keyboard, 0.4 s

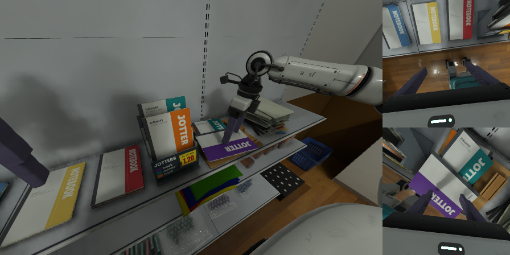R 158 322 390, -12 99 0, 62 7 78, 87. L -270 153 68, 0 100 0, 88 0 47, 128. Base. Head -28 36. Camera 416, 0 59 81, 100 0 0

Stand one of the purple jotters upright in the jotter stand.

R> d40 r16 w3 k1 e16 j19 x71
